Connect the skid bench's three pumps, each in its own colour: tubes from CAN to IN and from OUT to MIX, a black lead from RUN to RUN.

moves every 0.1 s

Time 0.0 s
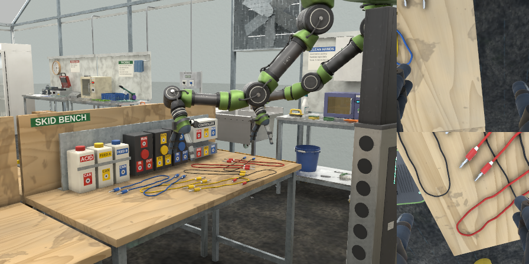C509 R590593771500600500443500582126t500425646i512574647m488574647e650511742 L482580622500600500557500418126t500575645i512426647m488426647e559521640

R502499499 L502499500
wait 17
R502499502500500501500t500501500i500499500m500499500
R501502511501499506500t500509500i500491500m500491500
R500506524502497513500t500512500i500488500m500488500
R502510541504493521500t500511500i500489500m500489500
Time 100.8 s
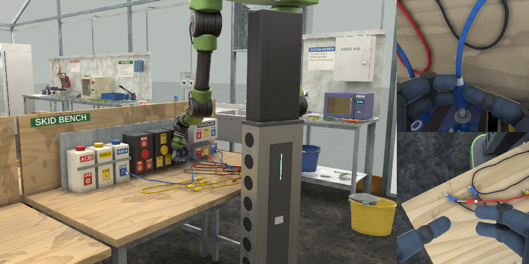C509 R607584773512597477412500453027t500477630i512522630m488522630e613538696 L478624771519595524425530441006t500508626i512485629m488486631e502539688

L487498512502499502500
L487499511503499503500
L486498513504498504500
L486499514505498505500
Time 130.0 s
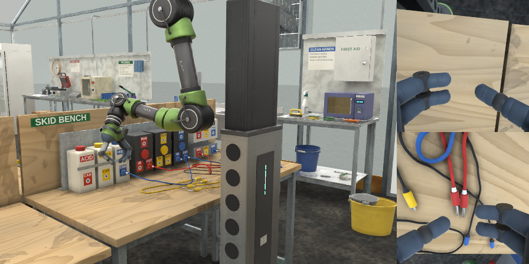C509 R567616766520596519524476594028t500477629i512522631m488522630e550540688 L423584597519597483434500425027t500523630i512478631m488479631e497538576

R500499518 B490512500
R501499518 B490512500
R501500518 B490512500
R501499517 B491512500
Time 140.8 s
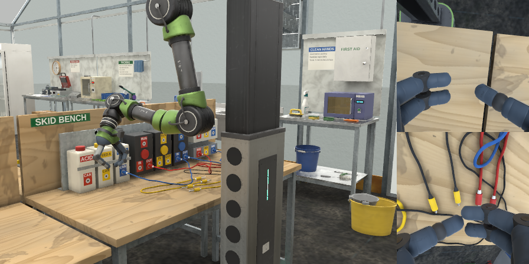C509 R556611745519594529522467592003t500490630i512509631m488511631e547541659 L422584582519597483434500425027t500523630i512478631m488479631e496538561

R518508530490507501500
R521510536486510502500m500506500
R521509536487509502500
R518507529490506501500
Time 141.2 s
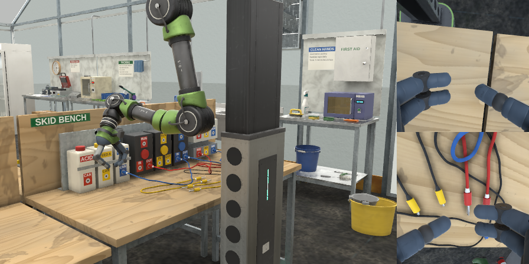C509 R563614756519597515532480593027t500477630i512521631m488521631e550539680 L422584582519597483434500425027t500523630i512478631m488479631e496538561

R512504517
R506501506498501500500
R501499499
hold
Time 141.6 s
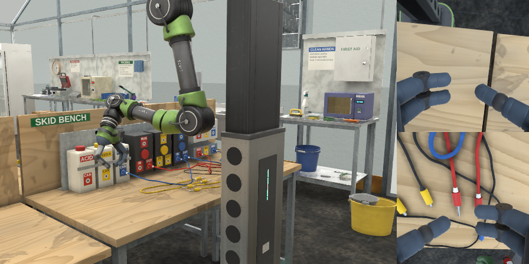C509 R566616760519598509534485593027t500477630i512521631m488521631e551536689 L422584583519597483434500425027t500523630i512478631m488479631e496538561

hold
R500507499
R501515499
R501524499501500501500
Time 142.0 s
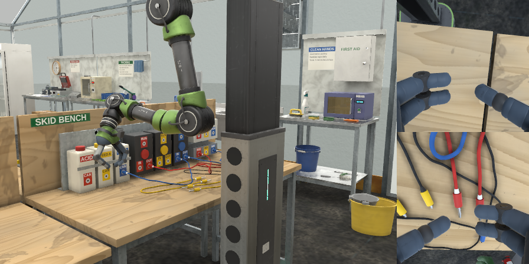C509 R566618760519598509534484593027t500477630i512521631m488521631e551536689 L422584582519597483434500425027t500523630i512478631m488479631e496538561

R501528499
R500528498
R500524499
R500517498
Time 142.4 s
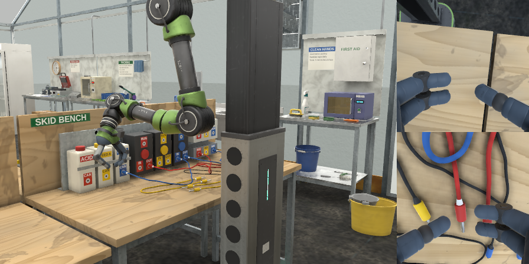C509 R566628760519598510534484593027t500477630i512521631m488521631e552534693 L422584583519597483434500425027t500523630i512478631m488479631e496538561

R500511499
hold
R500502499
R500505497
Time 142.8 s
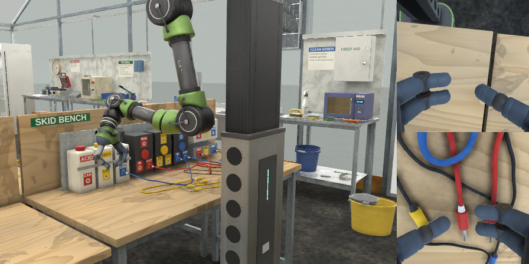C509 R566631760518598510534484593027t500477630i512521631m488521631e552533695 L422584583519597483434500425027t500523630i512478631m488479631e496538561

R499509495
R498509491
R497505490
R498501494
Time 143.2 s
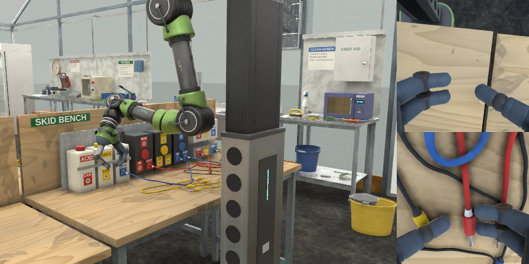C509 R565634758518598510534484593027t500477630i512521631m488522631e552534694 L422584583519597483434500425027t500523630i512478631m488479631e496538561

R500499500
R502499502
hold
R501499500
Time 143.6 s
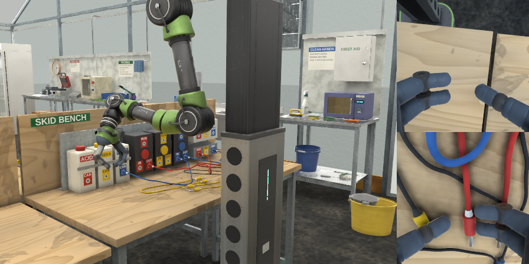C509 R566634758518598510534484593027t500477630i512521631m488522631e552533695 L422584583519597483434500425027t500523630i512478631m488479631e496538561

hold
hold
R499499496t500506500i500495500m500495500
R499500494
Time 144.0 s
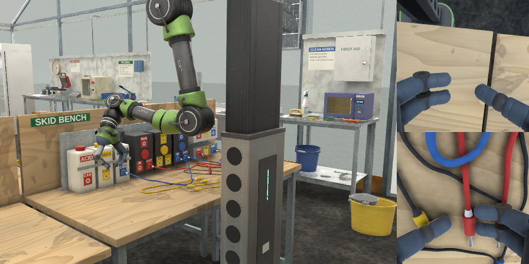C509 R565634758518598510534484593023t500480630i512520631m488520631e552534695 L422584583519597483434500425027t500523630i512478631m488479631e496538561

R499504494i500495500m500495500
R499508497t500506500i500495500m500501500
R500507498t500505500i500495500m500501500
R500506498t500504501i500495500
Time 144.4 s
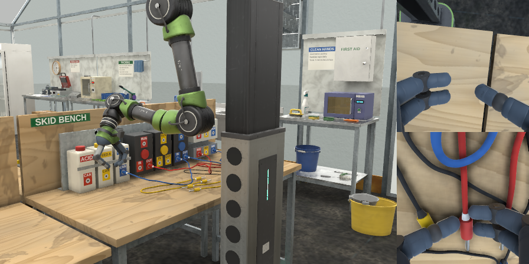C509 R565635758518598510534484593011t500489628i512514631m488519631e552533695 L422584582519597483434500425027t500523630i512478631m488479631e496538561

Ri500499500
Rt500503498i500495497m500494497
Rt500509494i500490495m500489495
Rt500513490i500486492m500486493
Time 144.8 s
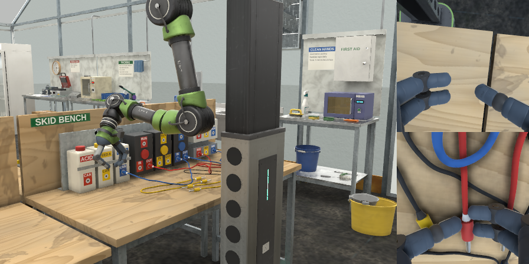C509 R565635758518598510534484593007t500491627i512514630m488517630e552533695 L422585582519597483434500425027t500523630i512478631m488479631e496538561

Ri500487493
Rt500512492
hold
Rt500511493
hold
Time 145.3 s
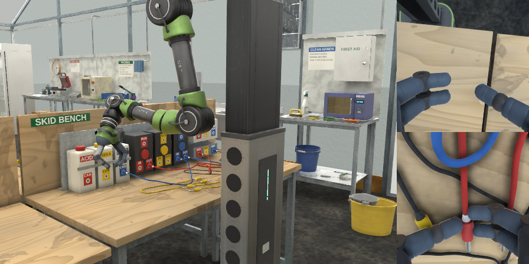C509 R565636758518598510534484593007t500491626i512513629m488517629e552533695 L422584582519597483434500425027t500523630i512478631m488479631e496538561

R500501498
R500494498501500500500
R499483496502500500500
R496465492504500499500
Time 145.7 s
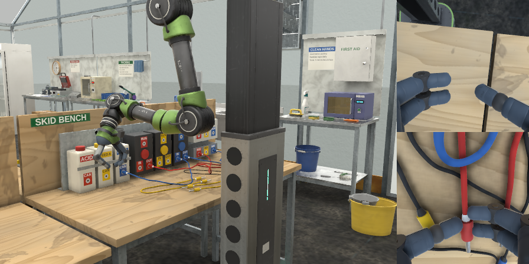C509 R565632757518598512534483592007t500491626i512513630m488517630e552535692 L422584583519597482434500425027t500523630i512478631m488479631e496538561

R492449486506500499500
R484444473508500499500
R477447461509500499500
R468457452510500500500
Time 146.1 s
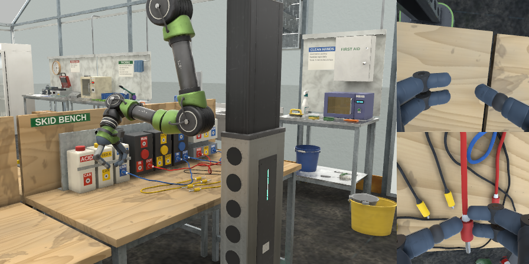C509 R559614748520596521534473590007t500491626i512513630m488517630e548541671 L422584582519597483434500425027t500523630i512478631m488479631e496538561

R462465448510500500500
R457474447508500502500
R453480447505500503500
R451485449501500504500
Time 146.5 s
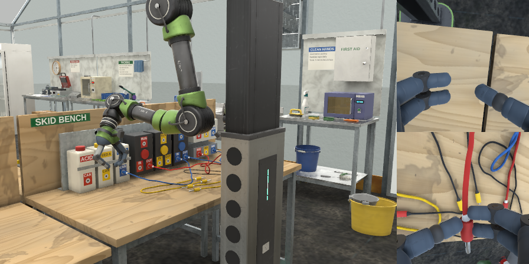C509 R543605730518594529534466588007t500491626i512513630m488517629e548541646 L422584582519597483434500425027t500523630i512478631m488479631e496538561

R449487450498499505500
R448489451496499505500
R448490451495499505500
R447492451494500504500
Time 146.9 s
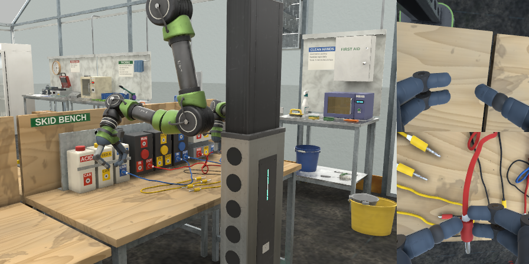C509 R525601712513596526535471589007t500491626i512513630m488516629e555539635 L422584582519597483434500425027t500523630i512478631m488479631e496538561

R446493451494500504500
R445495451493500503500
R445497452493499501500
R444499452492499500500
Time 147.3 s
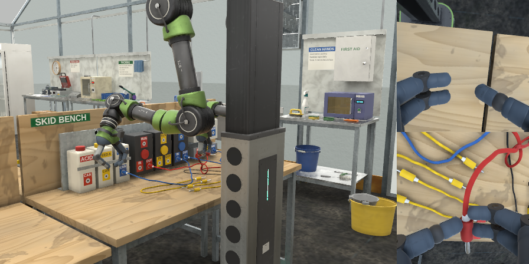C509 R505599695512597519535478591007t500491626i512513630m488516629e564538638 L422584582519597483434500425027t500523630i512478631m488479631e496538561

R443500452493500498500
R443500452494500497500
R443501453495500496500
R446504468499494499500
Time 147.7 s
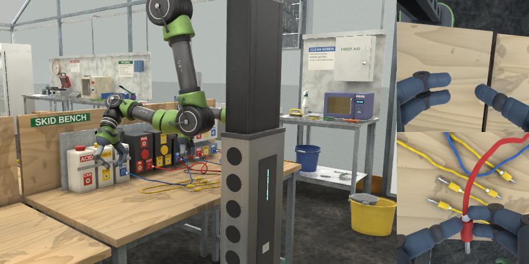C509 R486599679517598513534482592007t500491626i512513630m488516629e561540650 L422584582519597483434500425027t500523630i512478631m488479631e496538561

R450507488505486504500
R456510511510475509500
R460511528514467512500
R463510535516462513500
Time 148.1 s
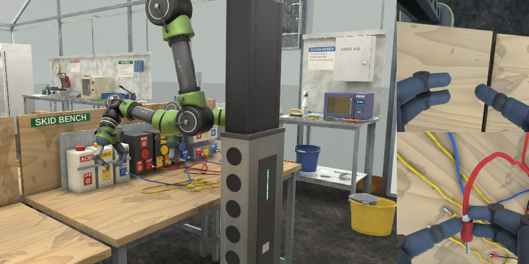C509 R469603684501596528507472596007t500491626i512513630m488516629e552541655 L422585582519597483434500425027t500523630i512478631m488479631e496538561

R465509535517460512500
R466506531517458510500
R467505527517457507500
R469504522516457505500
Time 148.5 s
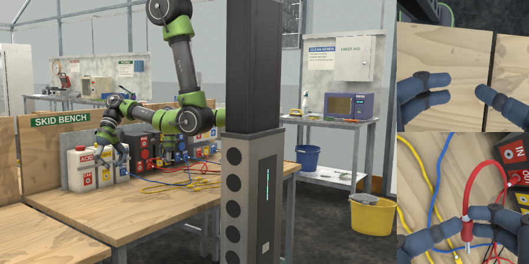C509 R456605695472587540465452580007t500491626i512513630m488516629e547542657 L422585582519597483434500425027t500523630i512478631m488479631e496538561

R471504518515457503500
R475504513513456500500
R477504510513456498500
R482505507512456496500
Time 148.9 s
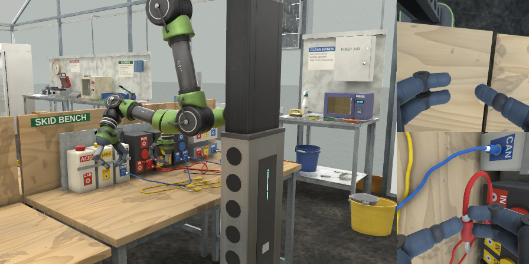C509 R447607700452581533431442543007t500491626i512513630m488516629e542541659 L422585582519597483434500425027t500523630i512478631m488479631e496538561

R485506505511456494500
R489507503510456492500
R493508502510457490500
R498509502509457488500
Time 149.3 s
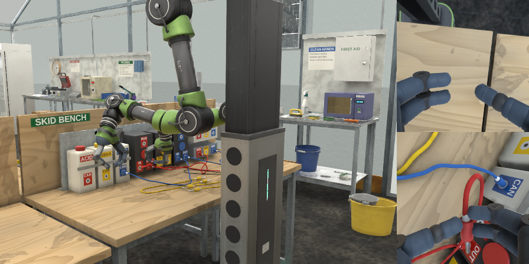C509 R442610701447583515415447493007t500491626i512513630m488516629e537541661 L422585582519597483434500425027t500523630i512478631m488479631e496538561

R502509502508457486500
R506509503507458484500
R510509504507459483500
R511510507506461482500
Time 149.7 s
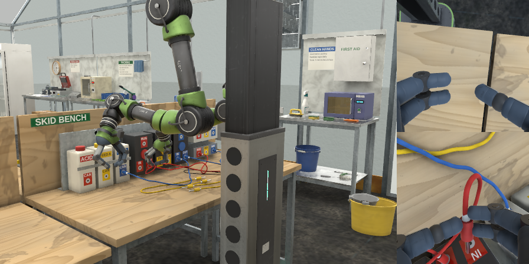C509 R445614702461592498423466446007t500491626i512513630m488516629e533540663 L422585582519597483434500425027t500523630i512478631m488479631e496538561

R510511511505465482500
R498516517503475486500
R485522522
R479522521
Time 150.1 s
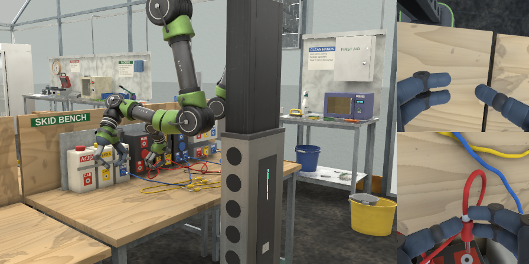C509 R443620709476597493437479426007t500491626i512513630m488516629e523538667 L422585582519597483434500425027t500523630i512478631m488479631e496538561

R482517517
R489509510
hold
hold
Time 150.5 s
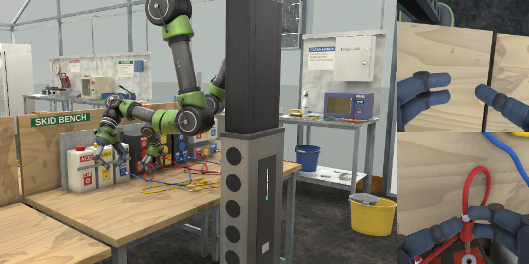C509 R439624712476597493437479426007t500491626i512513630m488516629e515535671 L422585582519597483434500425027t500523630i512478631m488479631e496538561

R502500499
hold
R501500500
R496500503500499500500
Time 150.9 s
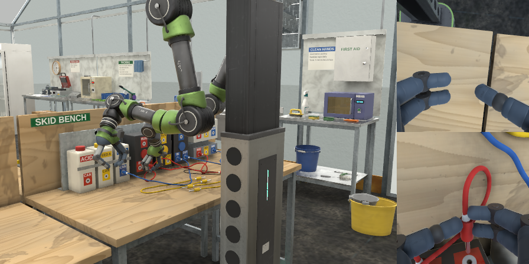C509 R439624712476597493437479426007t500491626i512513630m488516629e515535671 L422585582519597483434500425027t500523630i512478631m488479631e496538561

R492500508500499499500
R488500511500498498500
R487499512
R488499511
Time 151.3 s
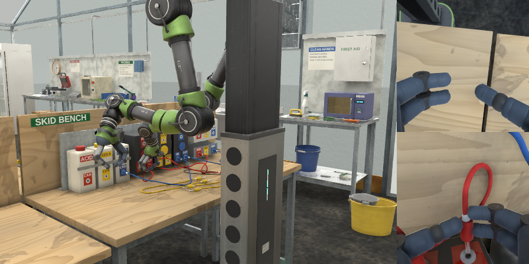C509 R435624716478597492438480424007t500491626i512513630m488516629e509532674 L422585582519597483434500425027t500523630i512478631m488479631e496538561

R491499509
R494499506
hold
hold
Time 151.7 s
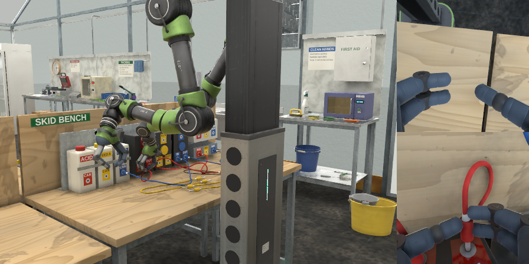C509 R433624718478597492438480424007t500491626i512513630m488516629e505529676 L422585582519597483434500425027t500523630i512478631m488479631e496538561

hold
R500499500
hold
R497498503
R493498506
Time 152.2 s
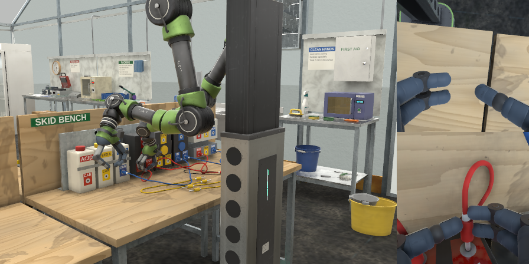C509 R433624718478597492438480424007t500491626i512513630m488517629e505529676 L422585582519597483434500425027t500523630i512478631m488479631e496538561

R489497509500501501500
R486497512501501502500
R484498513502501504500
R482498514504501505500
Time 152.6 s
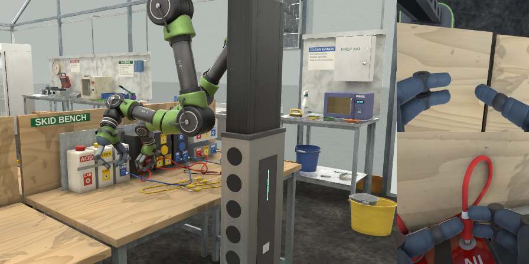C509 R431624720477597494438480424006t500492625i512513629m488517629e501527678 L422584582519597483434500425027t500523630i512478631m488479631e496538561

R484499513504501505500
R482498515504501505500
R480498516
R479497517
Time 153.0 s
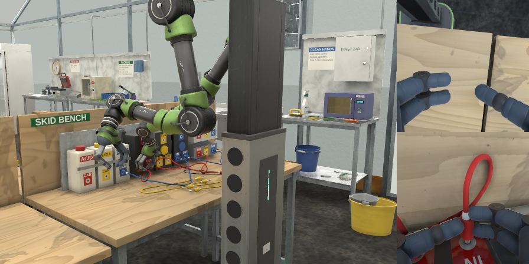C509 R431624720474597497438481424006t500492624i512514628m488517629e502527678 L423584581519597483434500425027t500523630i512478631m488479631e496538561

R479497517501502503500
hold
hold
hold
R497504504500500500500
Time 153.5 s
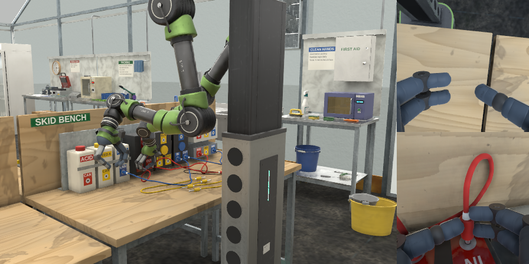C509 R431624720474597497438481424006t500493624i512514628m488517629e501527678 L423584581519597483434500425027t500523630i512478631m488479631e496538561

hold
R497504504499500499500
hold
hold
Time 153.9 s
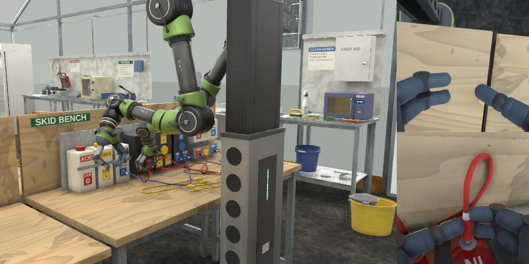C509 R431624720475597497438481424006t500493623i512514628m488517629e504529677 L422584582519597483434500425027t500523630i512478631m488479631e496538561

R496503504
R497502503
hold
R498502502
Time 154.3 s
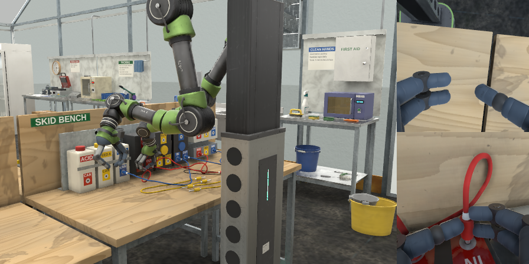C509 R431624720475597497438481424006t500493624i512514629m488517629e504529677 L422584582519597483434500425027t500523630i512478631m488479631e496538561

R499501502
R499500501
R500500501
R500500500
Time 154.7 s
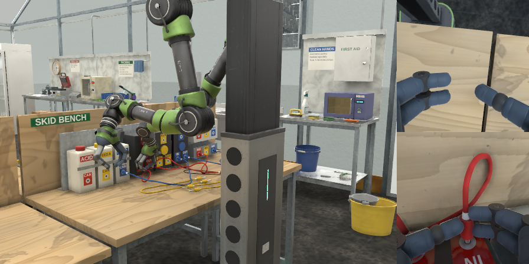C509 R431624720475597496438481424006t500492624i512514629m488517629e505529676 L422585582519597483434500425027t500523630i512478631m488479631e496538561

R501499499
hold
R504500497 L500500492
R509500493 L498500482
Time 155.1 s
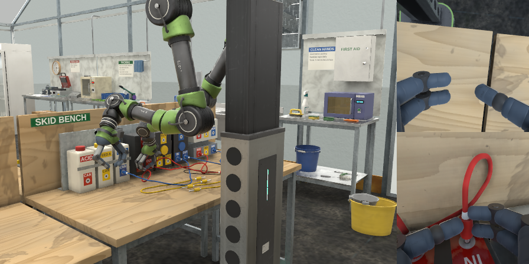C509 R431624720474597497438481424006t500492625i512513629m488516629e505530676 L421585582519597483434500425027t500523630i512478631m488479631e496538561

R516500486 L495500466500499500500
R524500480 L492499452500497500500
R525494476 L491499442500494500500
R519484475 L490499439500491501500
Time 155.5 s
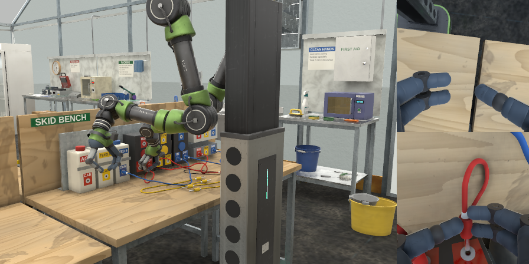C509 R437623714475597497438481424005t500492625i512513630m488516630e514535671 L419585567521597484437501423027t500523630i512478631m488479631e501537566

R514476472 L489500439499489501500
R511470469500499500500 L488500439499488501500
R505468465500495499500 L487500439499487500500
R499467462501491499500 L488499438499486500500
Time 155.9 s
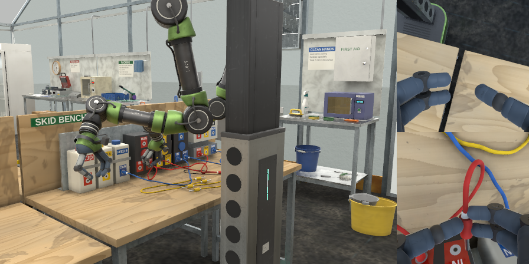C509 R441614704475597497439481423005t500492625i512513630m488516630e524538665 L414585546522597487449501414027t500523630i512478631m488479631e497539576

R491468460502488499500 L489499438499486500500
R485471460502485499500 L489499437499486500500
R480475460503483498500 L489500438499487500500
R477480459503481498500 L489500439499489501500
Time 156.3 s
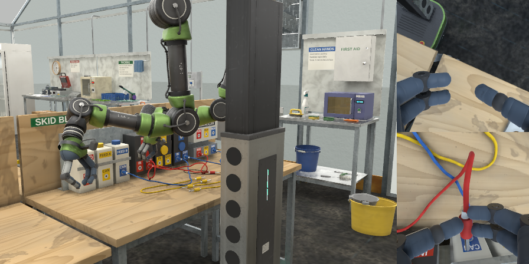C509 R436603689477597496453485413005t500492625i512513630m488516630e525539661 L410585524525597492464501407027t500523630i512478631m488479631e483541577

R475484458503480499500 L489499443499491501500
R475487457503479499500 L491499449499494500500
R475489457503478499500 L493499459
R475490457504477500500 L496499469
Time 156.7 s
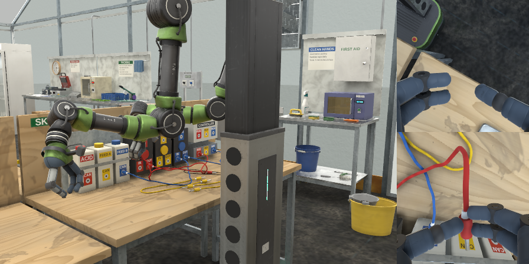C509 R427598674480598494476490403005t500492625i512513630m488516630e520538658 L406585506525597493472501404027t500523630i512478631m488479631e471541571

R475491457504477500500 L498499481
R475491456504477500500
R475490456504477501500
R475490456504478501500 L501499500
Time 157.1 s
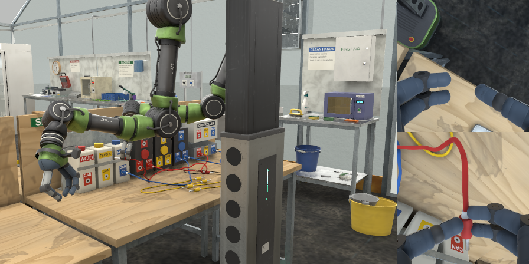C509 R417595659482598495504495400005t500492625i512513630m488516630e514535653 L406585501525597493472500404027t500523630i512478631m488479631e468541569

R476491456503479501500
R475491456503480501500
R475491456503481502500
R475490456503482502500
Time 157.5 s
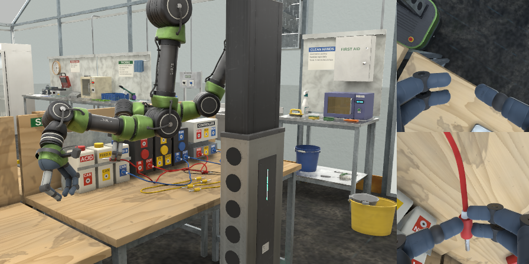C509 R408592643483598495529500404005t500492625i512513630m488516630e507532648 L406585501525597493472500404027t500523630i512478631m488479631e468541569

R475490457502484502500
R475490457502486502500
R475491457501490501500
R475490456
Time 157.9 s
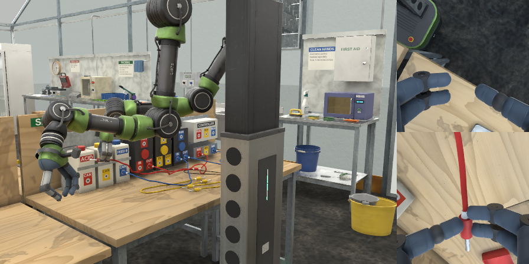C509 R399589627482598494546503411005t500492625i512513630m488516630e499527641 L406585501525597493472500404027t500523630i512478631m488479631e468541569

R475490456
R475490456
R478491459
R480491464
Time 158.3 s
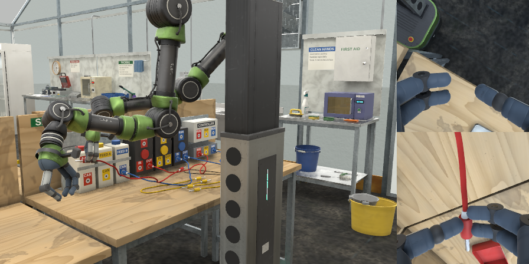C509 R389586612482598494547503412005t500492625i512513630m488516630e486514632 L405585501525597493472500404027t500523630i512478631m488479631e468541569

R485493472
R489494480
R495496488
hold
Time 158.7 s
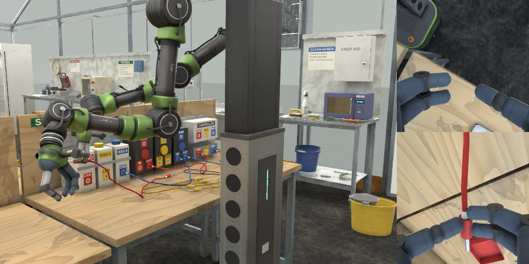C509 R384585603482598494547503412005t500492625i512513630m488516630e477501625 L405585501525597493472500404027t500523630i512478631m488479631e468541569

hold
hold
hold
hold
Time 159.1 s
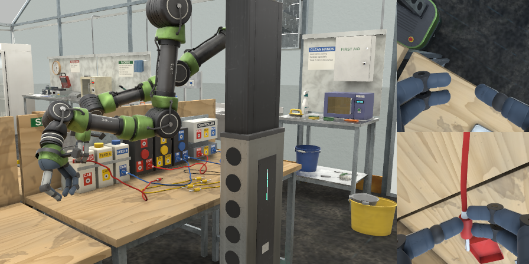C509 R384585603482598494547503412005t500492625i512513630m488516630e476500624 L406585501525597493472500404027t500523630i512478631m488479631e468541569

hold
L502498500
L503498500
hold
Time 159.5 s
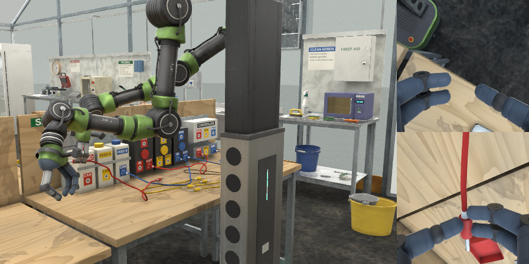C509 R384585603482598494547503412005t500492625i512513630m488516630e476500625 L406585501525597493472500404027t500523630i512478631m488479631e468541569

hold
hold
hold
R503499502 B500500501
R503498503 B500500503
